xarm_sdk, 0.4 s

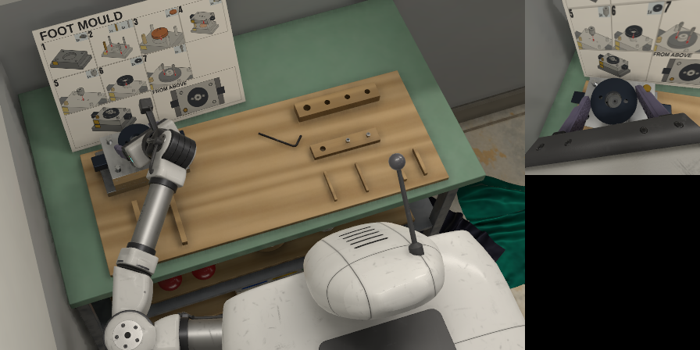R 781 246 131, 66 27 -70, 38 -92 0, 79. Base. Camera -196 278 1684, 46 -15 -88, -30 -95 1
arm.set_servo_cartesian([780.6, 246.4, 130.6, 180.0, -45.3, 22.6])
arm.set_gripper_position(614)
base.move(0.0, 0.0, 0.0)

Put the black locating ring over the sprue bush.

arm.set_servo_cartesian([784.0, 246.4, 117.5, 180.0, -45.3, 22.1])
arm.set_gripper_position(537)
